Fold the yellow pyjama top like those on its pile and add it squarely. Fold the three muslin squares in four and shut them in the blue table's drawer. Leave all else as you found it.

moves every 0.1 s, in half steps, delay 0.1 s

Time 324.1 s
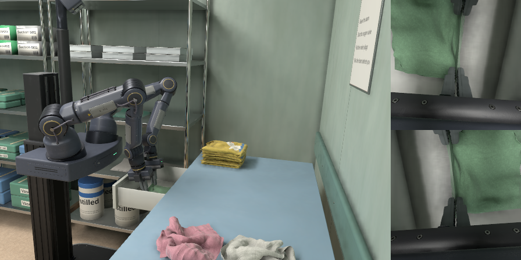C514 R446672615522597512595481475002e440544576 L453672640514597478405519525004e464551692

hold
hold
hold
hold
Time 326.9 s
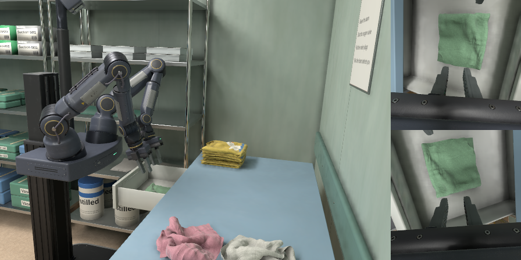C514 R449640609535593506587470462027e423516570 L458641639535589470411541519028e447524700

R501442448507528507500 L514448492488494492500e452468522
R499450443505530509500 L512458492489494497500
R498456439504532510500 L509464492490492501500
R497458438504532510503 L506466492491490502500
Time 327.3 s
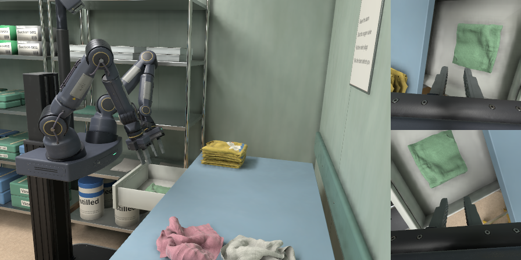C514 R449627598532595504578476443027e410506558 L461629638541583464413548511028e435516704

R494458435504530510500 L505468490491492502500
R494458429504530510500 L505468490491492502500
R493462428505532509500 L506472492491492502500
R493464425505532509500 L505474490490492504503
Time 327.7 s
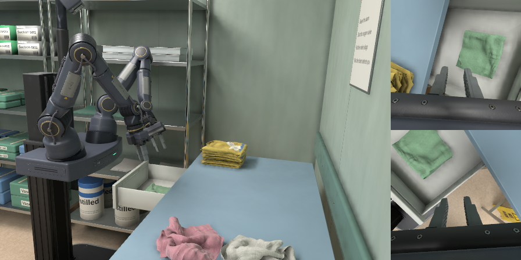C514 R449618583525597500564483425027e399503545 L463622637542582461412547502028e428510703

R492466420504532510500 L505476490490492504500
R491470416504530510500 L505476490491492502500
R488474413504530510500 L503480489491492502500
R487478409504532510500 L503484489491492502500
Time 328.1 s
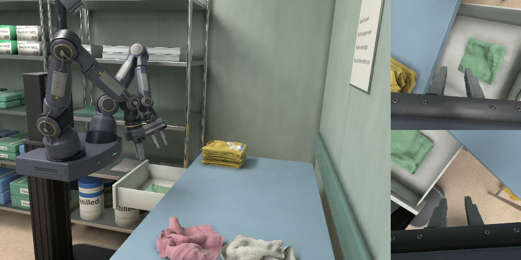C514 R448611566518598498546490412030e388501537 L464617635543580458410544493031e423507703

R487482406502532509500 L500488489491490502500
R487486406502530509500 L499490490491490502500
R487492422502524509500 L498494491491494502500
R491498443501518507500 L498496491493496501500
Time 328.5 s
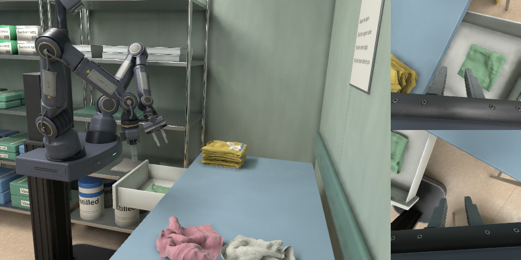C514 R446607546510599498524496403030e380500533 L465614632544578456410541484031e422507703

R494498470
R496498493500502500500
hold
R499500501
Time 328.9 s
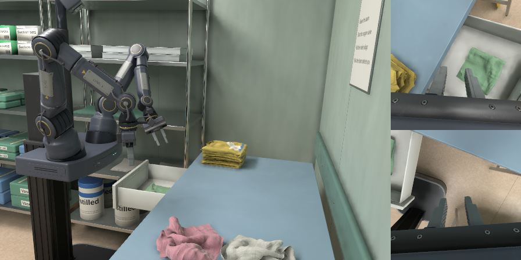C514 R444606538507600498516497401030e378500532 L465614631544577454410540481031e423508704

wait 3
R499500501
hold
hold
R499498501
hold
B503499500
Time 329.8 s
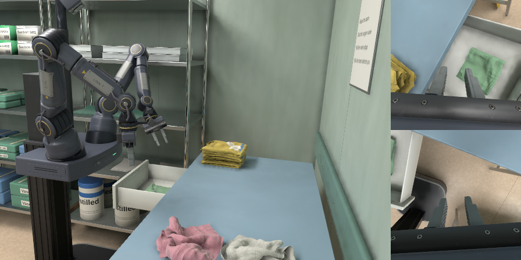C514 R445607538507600498517497401030e379500531 L465614631544577454410540481031e423508704

B512495500
B525489500
B537484500
B547481500
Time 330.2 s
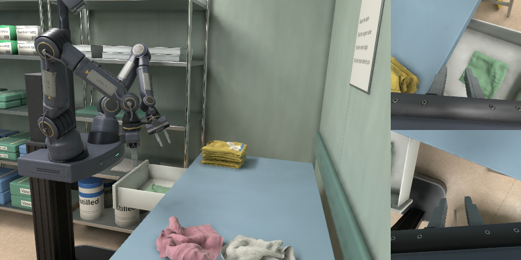C514 R450606534507600498517497401030e383500528 L471614627545577454411541481031e428508701

B554478500
B555477499
B554477499
B552478500
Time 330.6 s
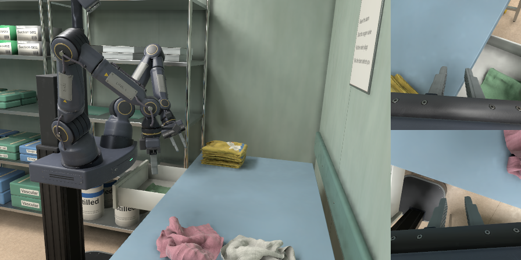C514 R471607518507600498516497401030e402500513 L491614611544577454410540482031e446508686

B544481500
B534486500
B521491500
B509496500
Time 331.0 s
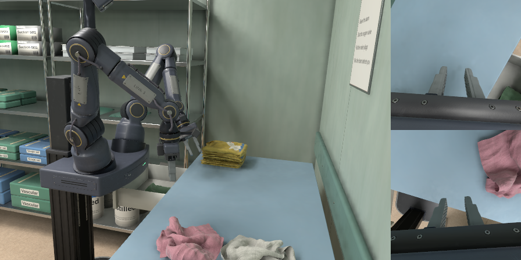C514 R486607506507600499516497401030e418500500 L506614598544577454410540482031e463508673

B506493500
B510484500
B518472500
B525462500
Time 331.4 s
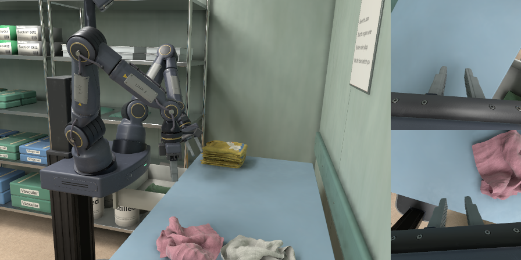C514 R489606499507600498516497401030e423500491 L509614592544577454411541481031e467508664

B530455500
B533451500
B533449500
B531452500
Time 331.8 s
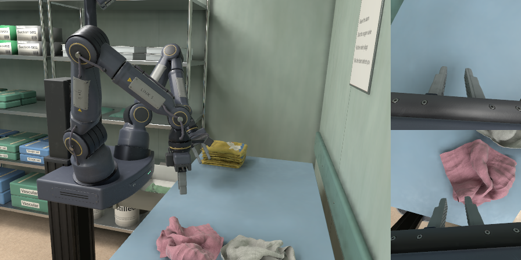C514 R496607477507600498516497401030e429500474 L516614570544577454410540481031e473508647

B528457500
B524464500
B517474500
B510485500
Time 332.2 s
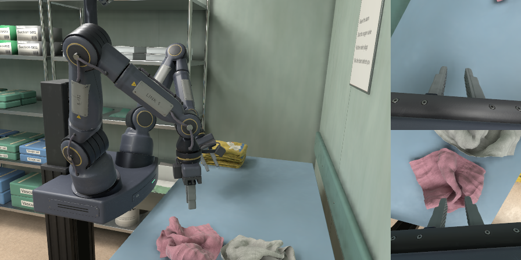C514 R503607455507600499516497401030e436500449 L523614548544577454410540482031e481508622

hold
hold
hold
hold
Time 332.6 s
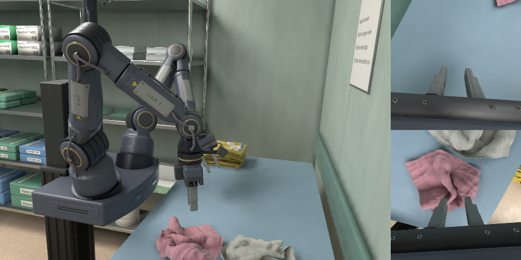C514 R503606455507600498517497401030e437500448 L523614548544577454410540481031e481508621

hold
hold
hold
hold
L501498499
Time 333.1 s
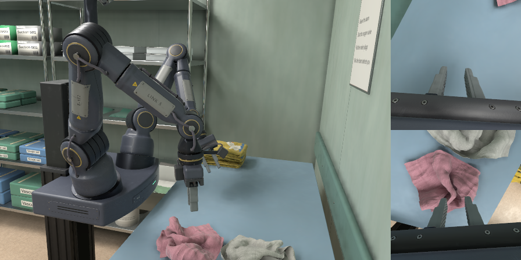C514 R503607455507600498516497401030e437500448 L524614547544577454410540481031e482508621

L506498492496498501500
L515498484491494505500
L524496475487492509500e522506491
L531496469484492512500e526508484
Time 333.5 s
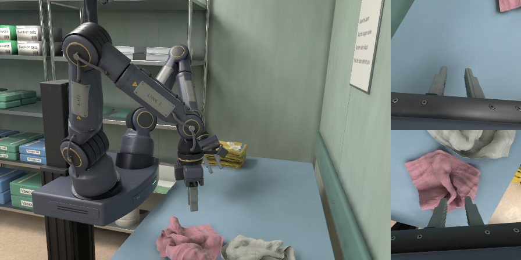C514 R503607455507600498516497401030e437500448 L526614545544576452410537477031e484509621

L538498459481488515500e536512480
L544500454479486519500e543518476
L550502445478486523500e549520471
L552506441479484525500e551522461
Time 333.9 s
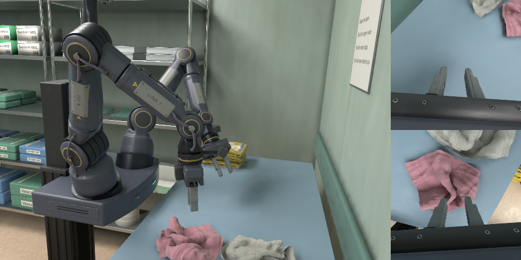C514 R503607455507600498516497401030e437500448 L536614536539574445409521465031e491511617

L552512435482484528500e554524450
L551518434485484531500e555524438
L551524431487482533500e554524428
L547530430493482534500e548526417
